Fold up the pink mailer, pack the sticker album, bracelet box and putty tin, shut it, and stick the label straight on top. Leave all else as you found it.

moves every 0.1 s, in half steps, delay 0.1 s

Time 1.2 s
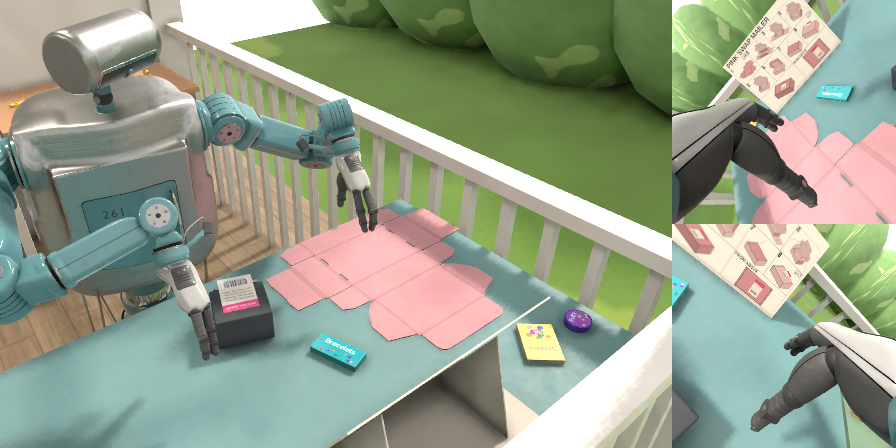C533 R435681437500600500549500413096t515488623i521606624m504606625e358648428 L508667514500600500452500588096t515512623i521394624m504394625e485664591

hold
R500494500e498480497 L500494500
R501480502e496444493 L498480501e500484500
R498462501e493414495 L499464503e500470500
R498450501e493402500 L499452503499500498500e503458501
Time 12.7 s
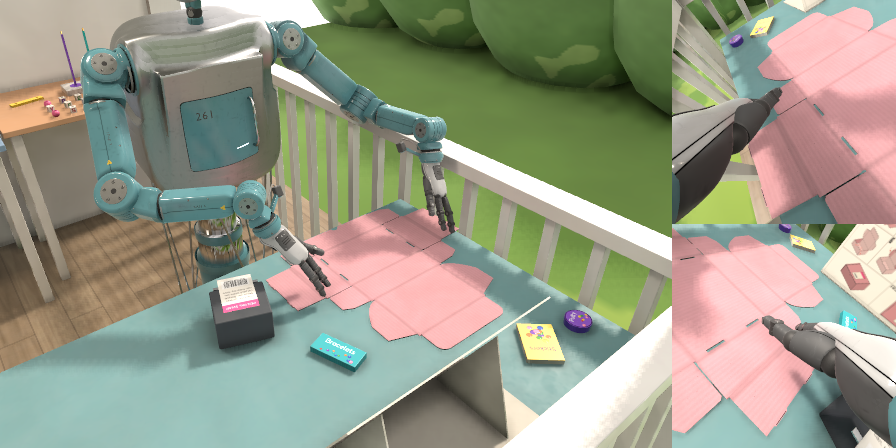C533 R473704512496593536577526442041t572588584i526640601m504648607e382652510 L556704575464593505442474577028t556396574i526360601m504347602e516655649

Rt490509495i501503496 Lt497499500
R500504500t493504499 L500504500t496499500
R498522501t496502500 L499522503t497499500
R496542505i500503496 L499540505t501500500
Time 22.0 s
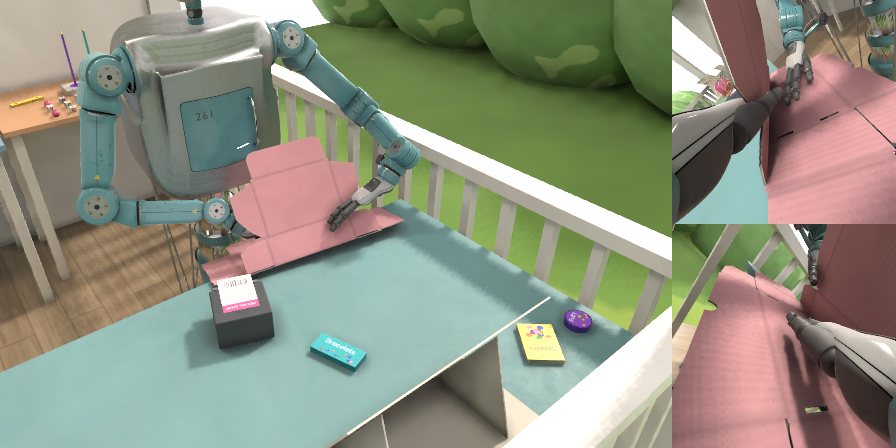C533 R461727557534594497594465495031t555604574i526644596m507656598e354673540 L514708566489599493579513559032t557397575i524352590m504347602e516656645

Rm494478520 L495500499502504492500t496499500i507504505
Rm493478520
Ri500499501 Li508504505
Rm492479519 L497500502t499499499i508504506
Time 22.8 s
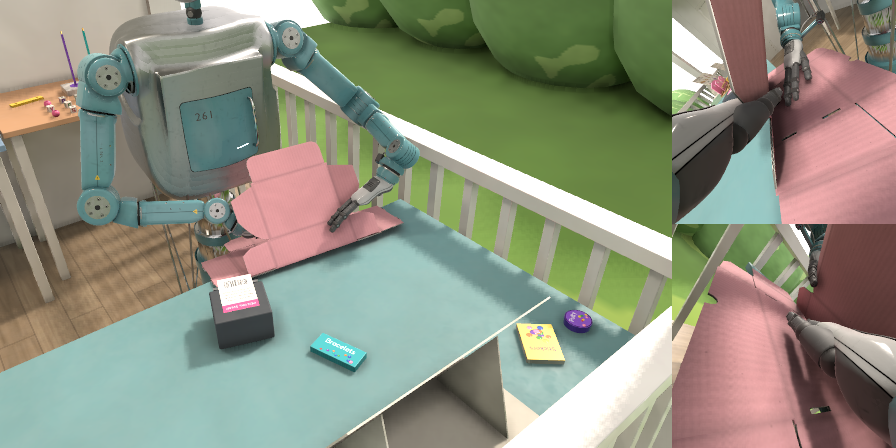C533 R462726557534594498594466496029t555604574i526642598m507653602e355673539 L515707566491599494580510559031t556397574i526355595m504347602e517655646

Rm490480516 L536484495499502498500i506505505
Rm490481515 L537482484i504504505
Ri500501499m490482515 L539482475500500500500t496498500i503504504
Rm490482514 L542486473498498501500
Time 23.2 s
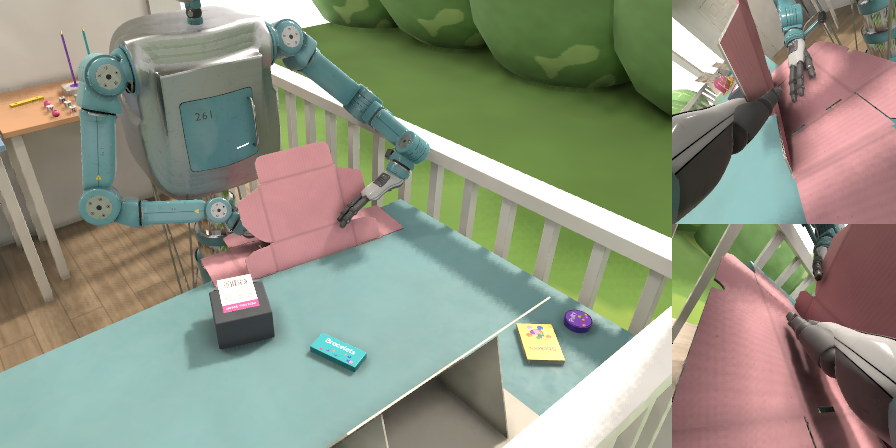C533 R462727557533595498594467496028t555604574i527642598m506651604e356673539 L522704565492599494580510559028t557396573i531358599m504347602e519653643

Rm490483514 L543496471498496501500t496499501i502500499
Rm491483514 L548504470498494501500i502500499
L550510474500494500500t499500501i500501500
Rm491483514 L555514483502492499500t502501500i499499499
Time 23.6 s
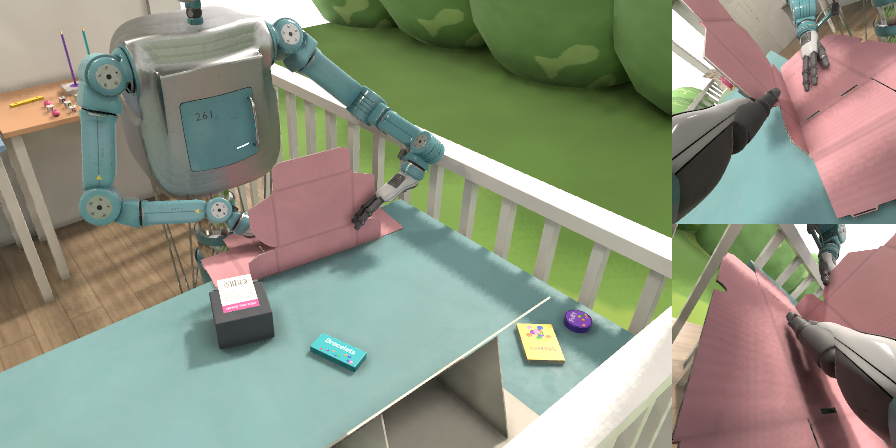C533 R462727557532595498595468496029t555604574i527643597m504652603e356673539 L531702559491599493578512561026t553395574i533360600m504347602e521651634

Rm491484514 L560514491504486495500t502501500i498498498
L563510501508482491500i498497497
Ri500501499m493484514 L561508509509478488500i495497497
Ri500501499 L556506514508474486500
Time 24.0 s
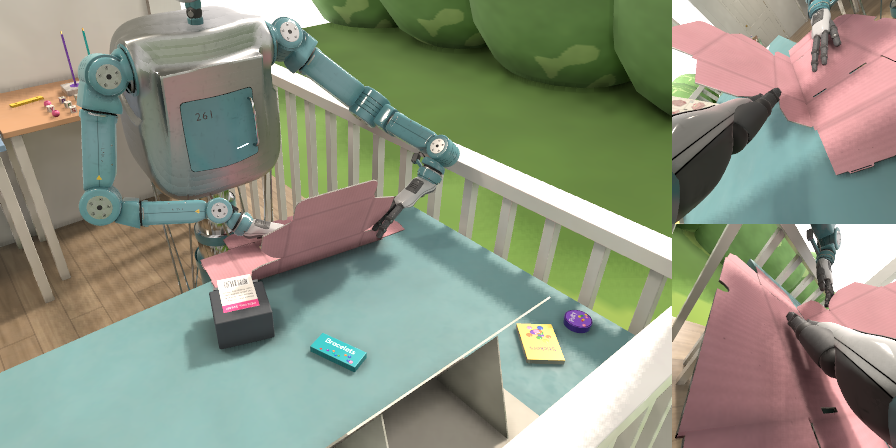C533 R462727557532595497595468495030t555604574i526644597m501653602e356673539 L544705558494600496572507569028t555396574i531359599m504347602e523648627

Ri500499500m496483515 L546510513504470486500
Ri500501499 L534518508499464489500
Ri500499500m497483515 L525528507492460491500
Ri500499501m497484514 L520532507487456489500
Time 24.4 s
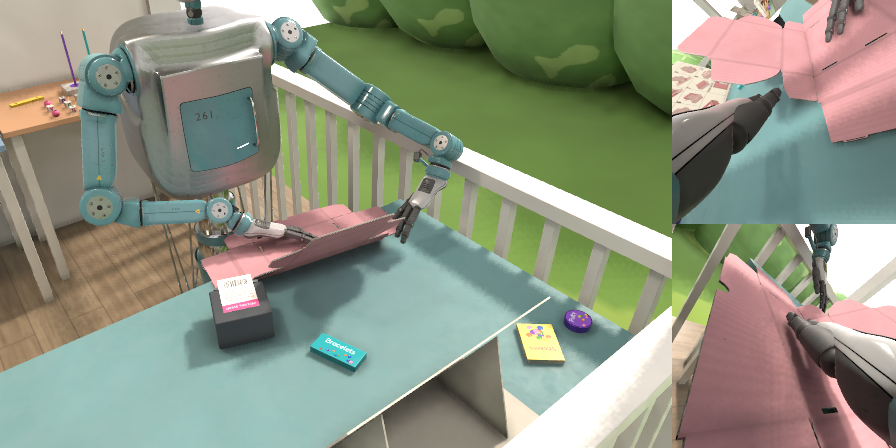C533 R462727557531595497595469495030t555604574i527644596m501653602e356673539 L554707560503600498555500584029t555396574i527357597m504347602e523648631

Rm498484514 L515530505484458488500
L513528502485460490500
Rm498484514 L513530502485460490500
L511528503486464492500
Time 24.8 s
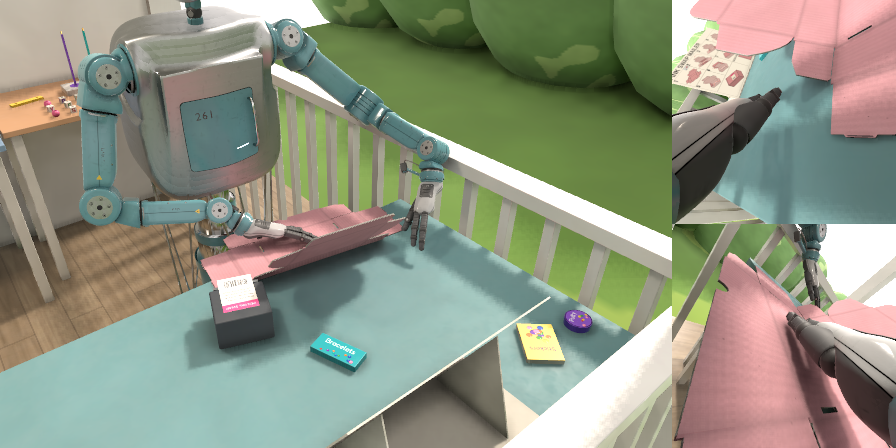C533 R462727557531595497595469495030t555604574i527644596m502653602e356673539 L558713561512599491526505596029t555396574i527357597m504347602e518653642

Rm498484515 L507518500490478494500
hold
Rm499484515
Ri500499501
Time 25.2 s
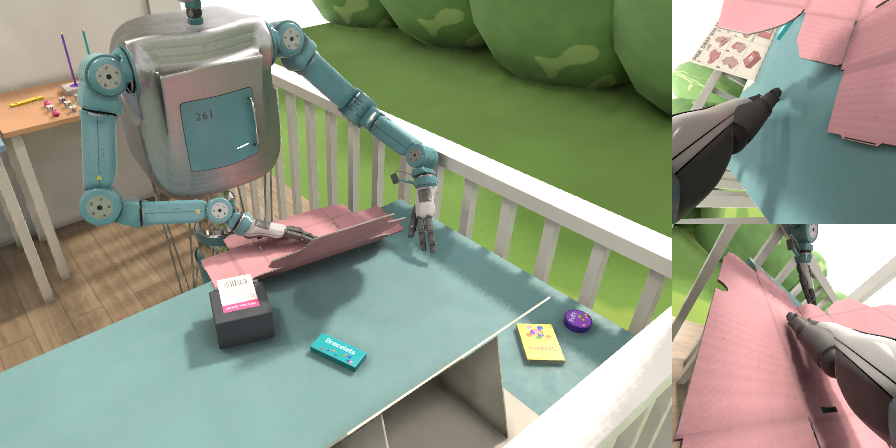C533 R462727557531595497595469494030t555604574i527644596m503654602e356673539 L560717561518597487509512599029t555396574i527357597m504347602e514657646

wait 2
L500502500
L500504500
Ri499499502
L501502497
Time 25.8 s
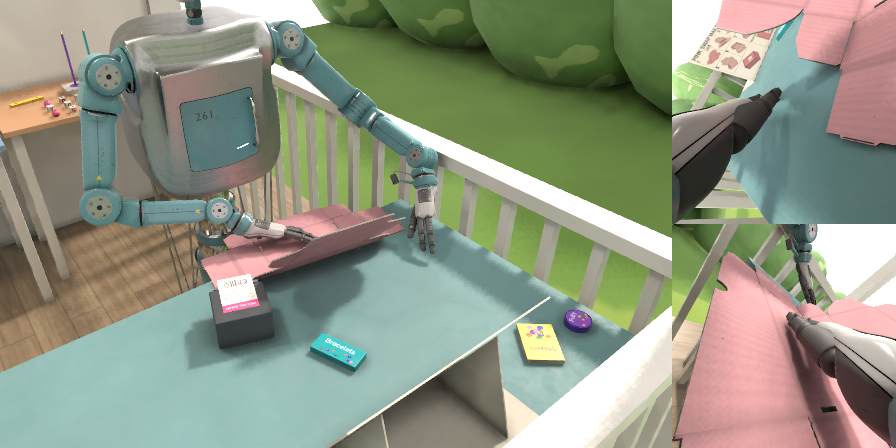C533 R462727556531595498595469494030t555604574i527644596m504654602e356673539 L560717561519597487510512599029t555396574i527357597m504347602e514657647

hold
Ri500499501
R495506496m499483515 L495498503502496503500
R495482499503504514500e511490475 L485492506505488509500
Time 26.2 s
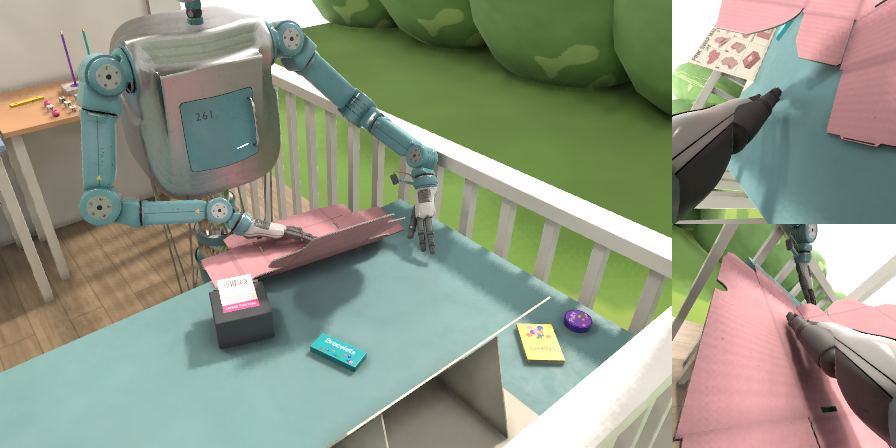C533 R462727556531595498595469494030t555604574i527644597m504653602e356673539 L560717561518597487509512599029t555396574i527357597m504347602e514657646

R485456506512506516500 L473484513509482516500
R469436518524512521500i500500499m498487510 L462478517513476523500
R446434522529512523500 L455476521515470526500
R421448515525508520500m501507494 L453474522513468527500
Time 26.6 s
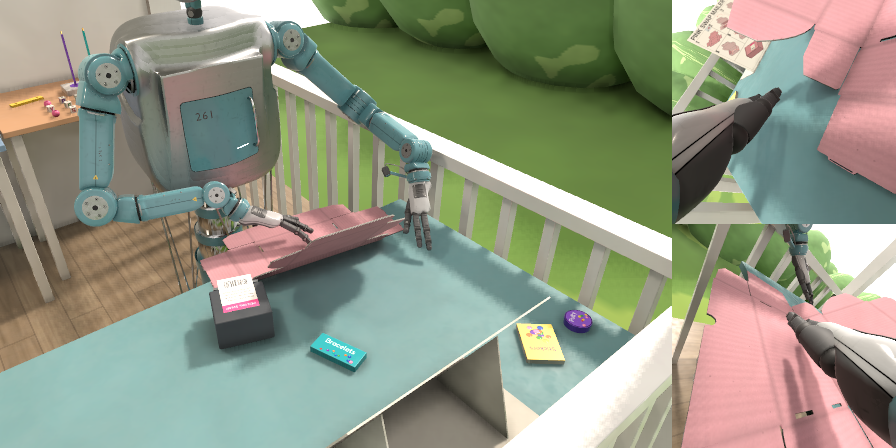C533 R457716559521597507597480485021t555604574i527643598m503637616e355671534 L552714565507600496493504600029t555396574i527357597m504347602e514656650

R399468505520500514500m502512490 L453474522513470527500
R383482498516496512500m502513489 L452476521513470527500
R376490493513494511500m501508493 L452476521513470527500
R373492492512492509500m500505495e398414462 L453476522513470527500
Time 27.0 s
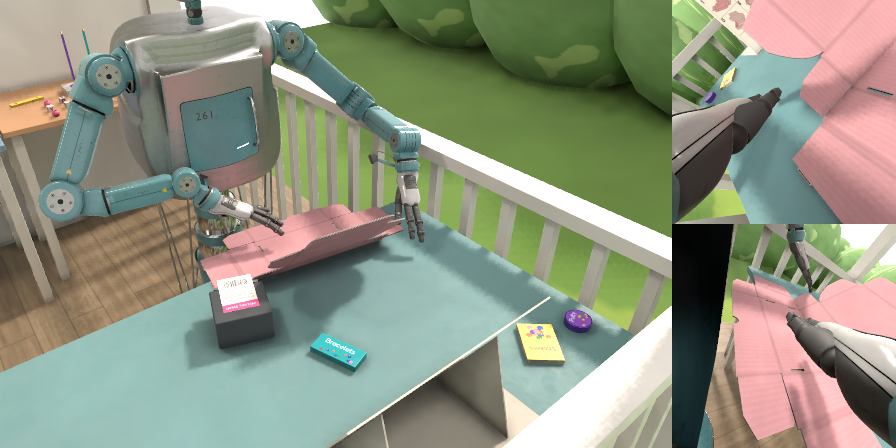C533 R434710560512597520598492483027t555604574i527643597m504649606e339663529 L541708570487599505471491595029t555396574i527357597m504347602e513655655

R372492490512490509500m500504497e403400463 L456478523512472525500
R372492490512492509500e411390470 L459486521513476523500
R383494493511492507500 L463498524510482517500
R399500493509494508500 L466510524506490510500e491496524
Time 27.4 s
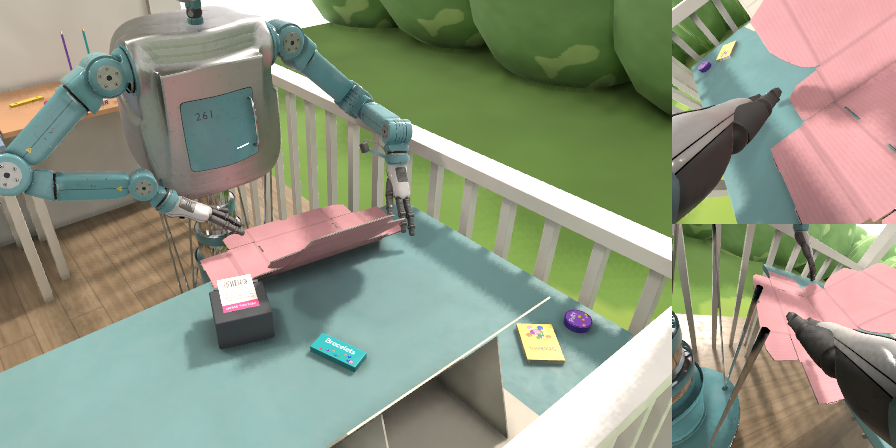C533 R407708558504596529599499489030t555604574i527643597m504654602e318643522 L531704575468594509456477587029t555396574i527357597m504347602e512655659

R428518495508496507500 L470520524503496505500
R461540497 L473526525501498502500
R486550496 L475526521
R503542498 L481522515
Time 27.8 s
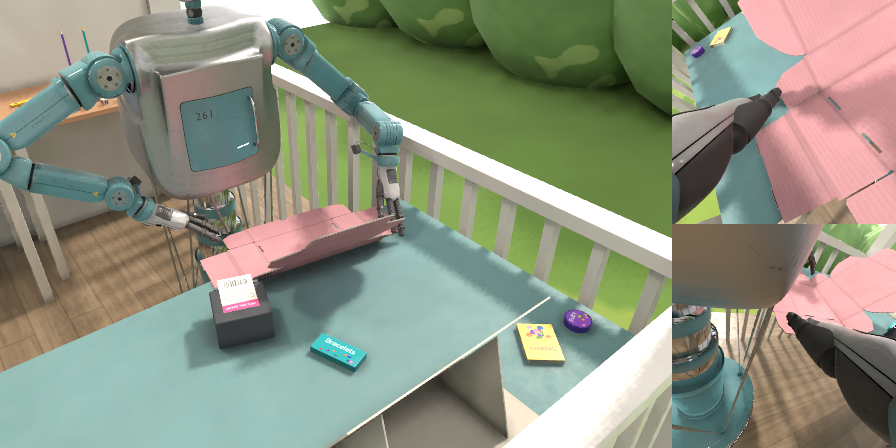C533 R393713558501594533600502491029t555604574i527643597m504654602e311630520 L525708580465593510453474585029t555396574i527357597m504347602e509655664

R514528497 L486520512
R522514494 L489518509
R525504491 L490512510m500501502
R524500486 L491508512m500501502
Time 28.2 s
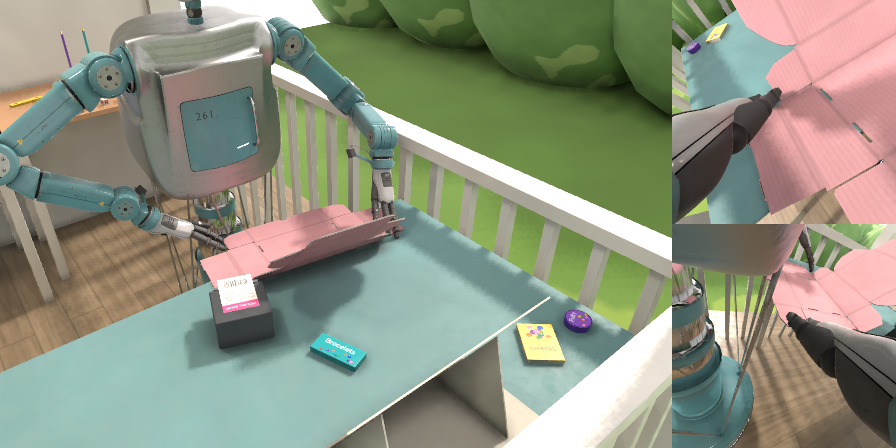C533 R397718557500594533600503491029t555604574i527643597m504654602e313635521 L522712582465593509453474585030t555396574i527357597m504345599e506655667

R522500483 L497506515m500501502
R521500476m500500499 L504504519m499504505
R524500473m500497503 L507502521
R522500474m500501498 L509502520m498504505
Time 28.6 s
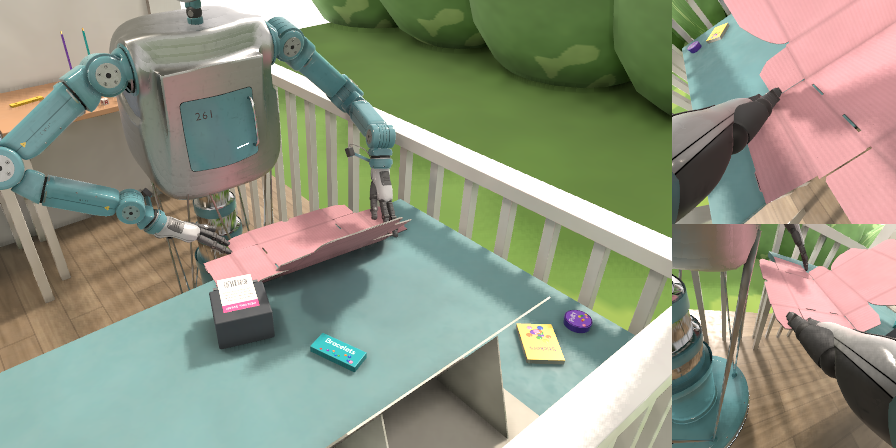C533 R401718552500594533600503491029t555604574i527643597m505652604e317637519 L522712585466593509454475585030t555396574i527357597m506344599e505654670

R520500475m499503495 L508504518m498504505
R522500474m499505493 L508504518m497504505
R516500479m500505493 L507504517m497505506
R508500491m500504493 Lm497505506
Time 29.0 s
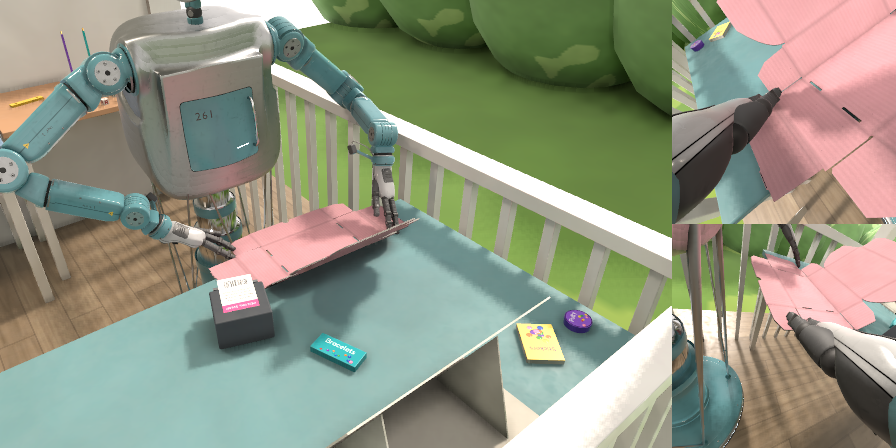C533 R406718547500594533600503491028t555604574i527643597m504650606e320638516 L523712589466594509454475585030t555396574i527357597m506345600e505652673

Rm500503495 Lm496506506
Rm500503497
Rm500502497
R492500502 L504496500m496505505
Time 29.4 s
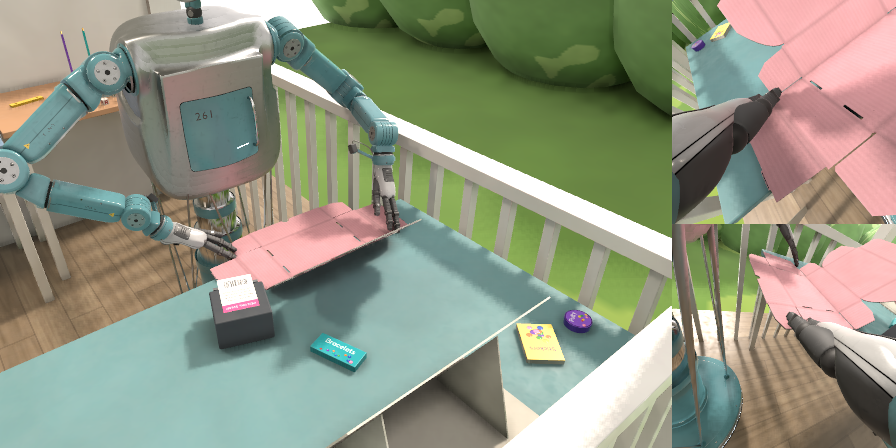C533 R406718546500594533600503491029t555604574i527643597m504652604e321638515 L524712589466594508454476585029t555396574i527357597m505346601e505651674

R476500507 L513480495503500501500
R473488509 L526478485498506497500m497504505
R482468505 L541492472492516486500m500499500
R501456502497498499500 L553510463487522477500m502497497
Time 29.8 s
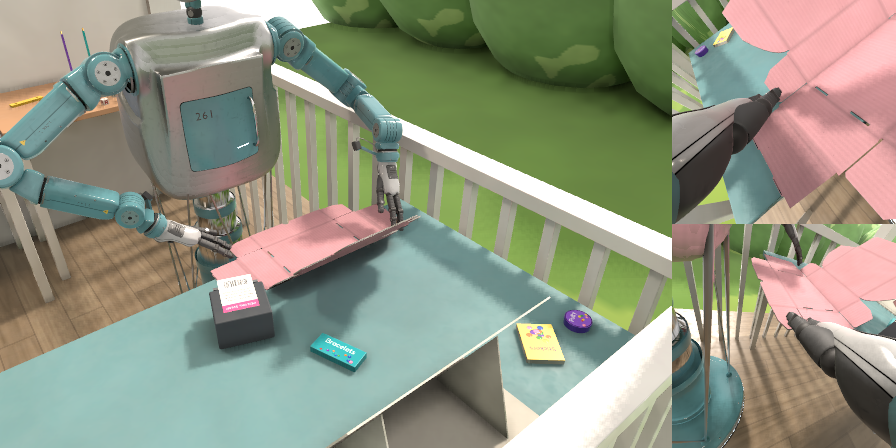C533 R402716547501594533600502491029t555604574i527643597m504653602e318636516 L528709587469595508456478587027t555396574i527357597m502350606e508650672

R522452501496498498500 L560520459482526473500m502497496
R554464506490500494500 L562524455481528474500m502498497
R589492511482500489500 L560526452481526474500
R613512512479502484500 L555524448483524478500
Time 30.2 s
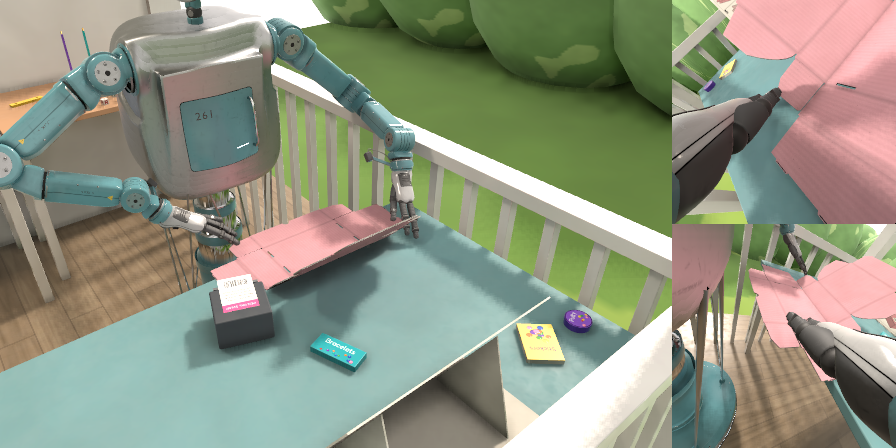C533 R410708548503596527600499492029t555604574i527643597m504653602e318635515 L541713577488599500472496596029t555396574i527357597m504347602e511652665

R620518512478502482500 L549522440485520481500
R616520514478502485500e587590531 L537518435487518485500
R614522518479504487500e593582537 L521516433487518489500
R613526521480506489500 L504512435490520494500
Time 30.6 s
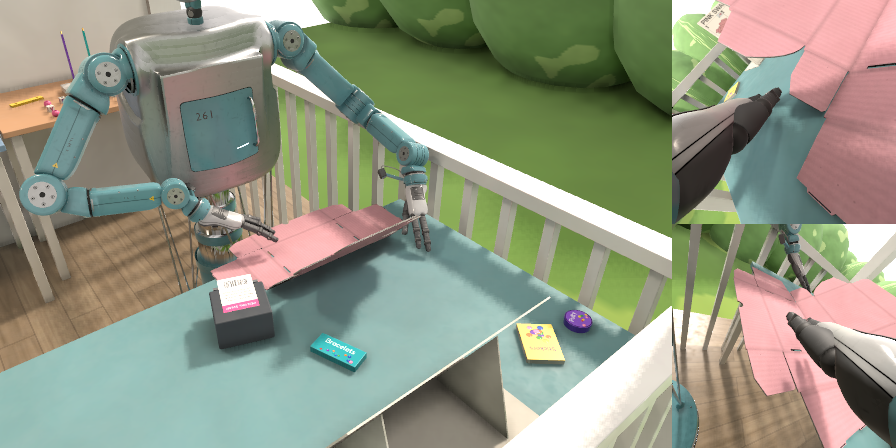C533 R436713550514598512599487492029t555604574i527643597m504653602e335656521 L551718564499600490487509599029t555396574i527357597m504347602e513656653

R610528523481508490500 L488508438494522497500
R590530520484506493500 L478506441493526500500
R561532514490504494500 L477508448491530500500
R532534507494502497500 L480508456488532500500
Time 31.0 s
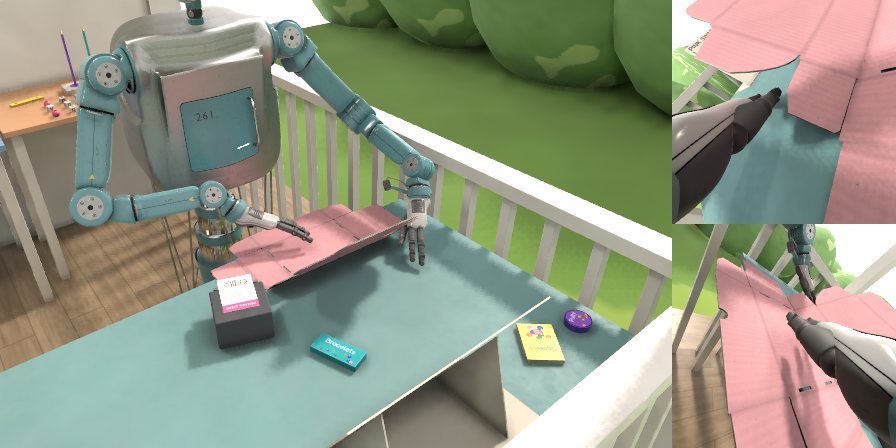C533 R457718554520598499597480489029t555604574i527643597m504653602e354669532 L548720550498599484505516599029t555396574i527357597m504347602e513659639

R514538504 L480508461487534501500
R503538501 L478508466488534502500
R500538500 L477508472489532504500
R497532499501500502500 L481506479492524502500
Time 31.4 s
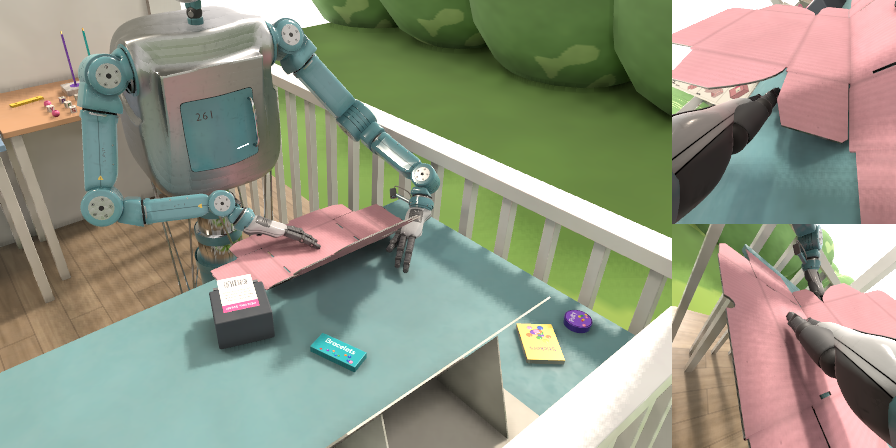C533 R461725555522597497597477489031t555604574i527644596m504656599e358672536 L543722542492597476529525593029t555396574i527357597m504347602e513659627

R496524500i500499502m501497504 L491502489496512500500
Ri500496505 L499502498
hold
Ri500495507m501494508
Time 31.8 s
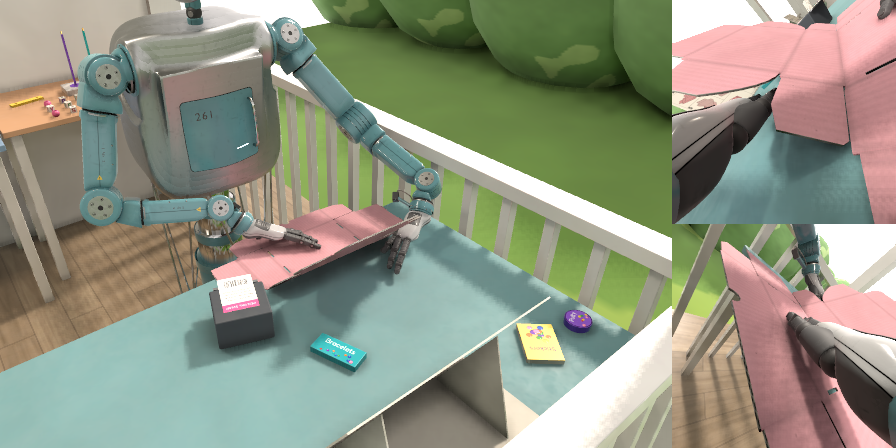C533 R461727555525597497596475489034t555604574i527647592m504659595e357673538 L541722540490596474536528589029t555396574i527357597m504347602e513657620

Ri500494508m501493509
Ri500495507
Rm501492510 L503500501
Ri500495507m501491511
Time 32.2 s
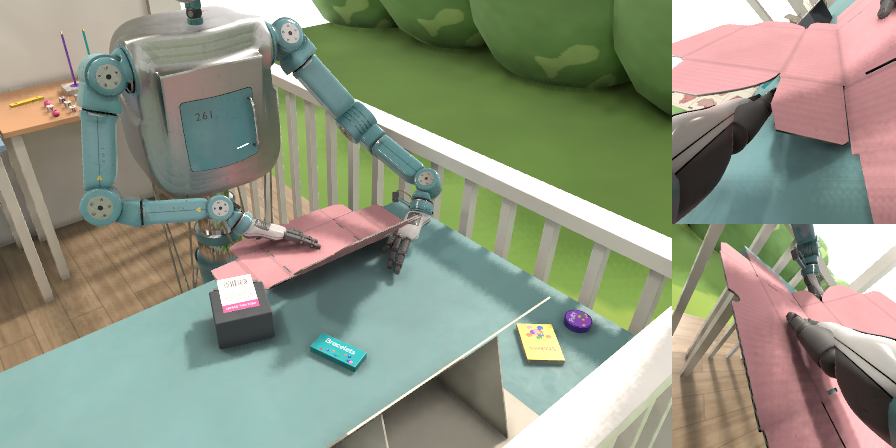C533 R461727555526597497596474489034t555604574i527647593m504658596e356673538 L541722540490596474536528589029t555396574i527357597m504347602e513658621

Rm501490512
Ri500494507m502489512 L502500499
R495518499i500493508m502489513
Rm502488513 L497500499
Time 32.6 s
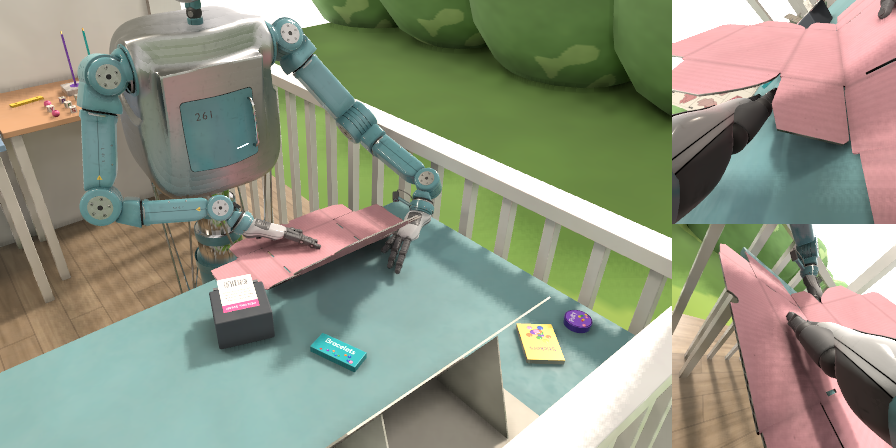C533 R461727555527596497596473489031t555604574i527645596m504656599e356673538 L542722540490596474536528589029t555396574i527357597m504347602e513657621

Ri501495505m502488513 L479500491498500501500
Ri500494506m502490510 L463500487497502502500
Ri500496504m502490510 L459494489497512502500
Ri500496503m502489511 L468488493497524502500
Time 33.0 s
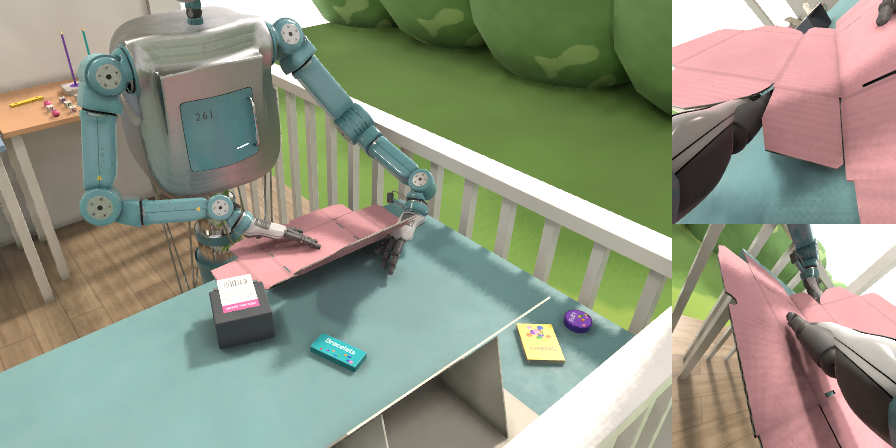C533 R461726555527596497596472489030t555604574i527643598m504654601e356673538 L536721539489596473537529588029t555396574i527357597m504347602e511659622

Ri500496503m502488512 L476482495496534505500
Ri501496503 L480478498496538505500
Ri501497502m502487512 L485474502498536501500
Ri501498500 L486472503500532500500
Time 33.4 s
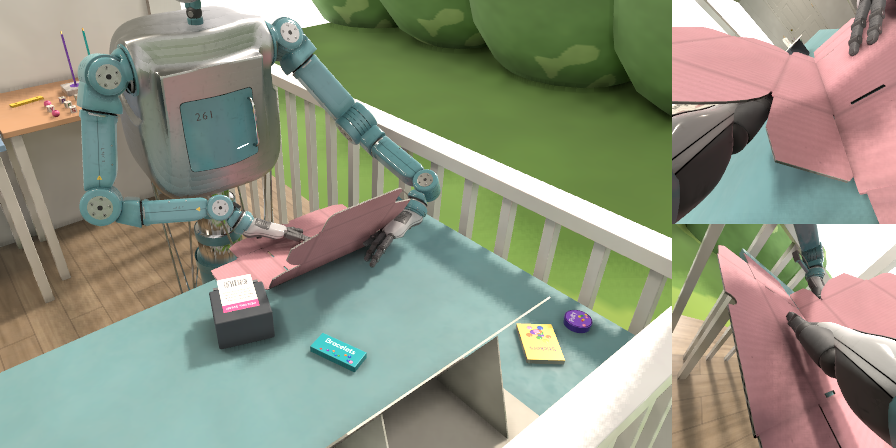C533 R461726555527596497596472489030t555604574i527643598m504654601e356673538 L531717538480594474557533575029t555396574i527357597m504347602e513657617

Ri500499499 L485468511503524498500
Ri500499499 L483462519507518496500
Ri500497500 L478460533509514492500
Ri500496502m501487514 L474460543508512491500
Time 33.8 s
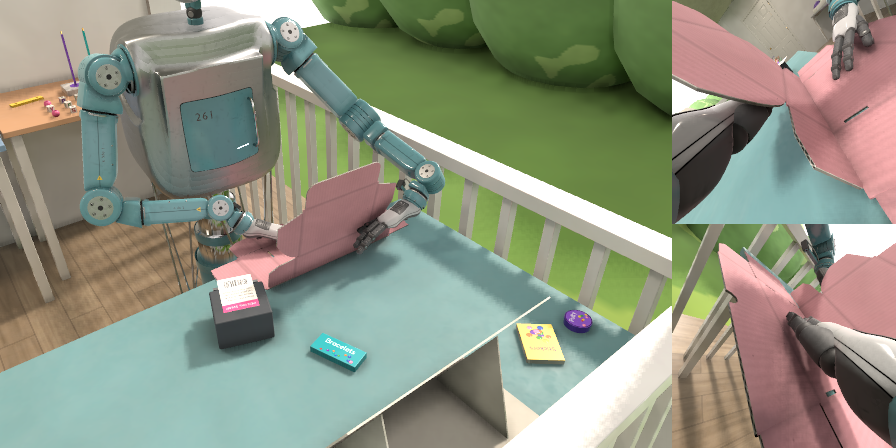C533 R461727555527596497596473489031t555604574i527644594m505656599e357673538 L527710541479596480570529565029t554396574i527357597m504347602e515654617

Ri500497502 L469470550510510490500t501500500
Ri500498503m501486515 L465480552510510490500
Rm501484516 L465490552510510490500t503501500
Ri499498504m501483517 L470498547508510491500
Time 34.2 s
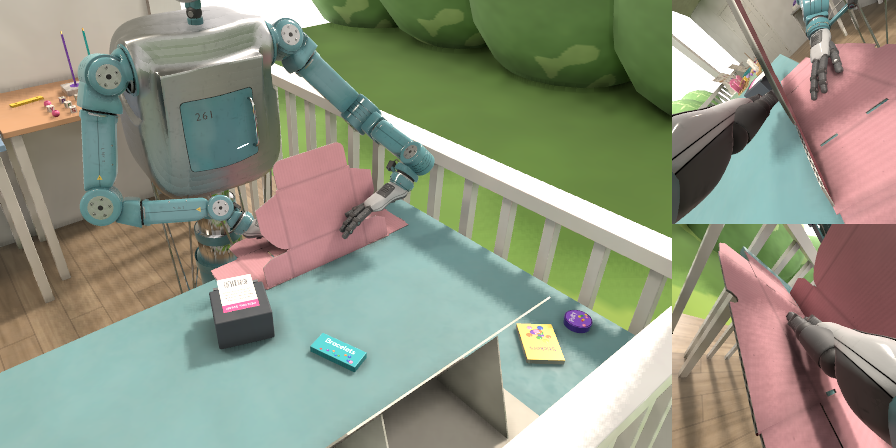C533 R461727555526596497596473489031t555604574i527644594m505656598e357673539 L520704552487598489577517562028t553395574i527357597m504347602e517656631

Rm501482517 L474508540505510493500
Ri499497504m501482517 L478516533504510495500t504502500
Ri499497504m501481517 L481522527504508495500
Ri500497504m501481517 L483522523502508496500t504502500e498498517
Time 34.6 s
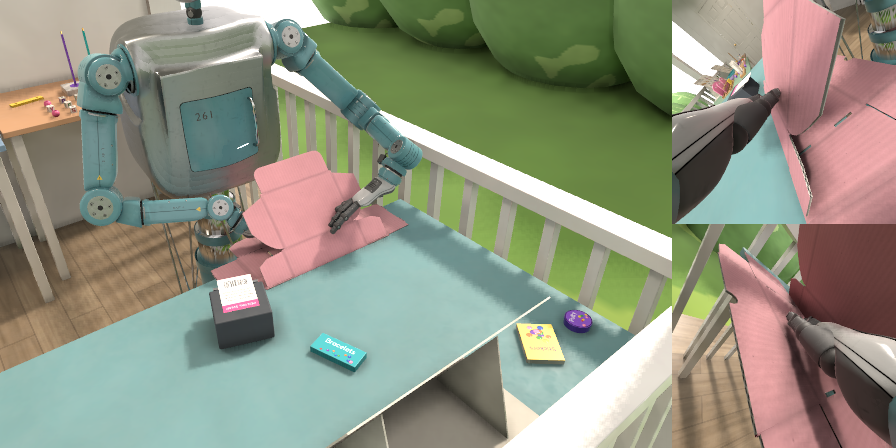C533 R461726555527596497596473489030t555604574i527643596m504655600e356673539 L515706561492599494581510557029t554396574i527357597m504347602e516656640

Ri500497504 L492514514t502501500e501496511
Rm502482517 L497508506t505502500
Ri500497504m502481517
Lt507502501
